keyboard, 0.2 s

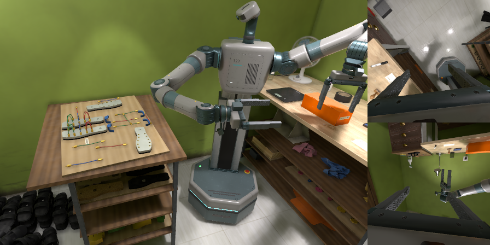R 362 423 821, 100 -5 2, -2 -17 99, 128. L 713 463 974, 0 100 0, -99 0 12, 128. Base. Camera 833, 2 51 86, 100 -4 0

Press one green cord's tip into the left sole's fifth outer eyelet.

R> a31 r11 s14 i17 e4 l9
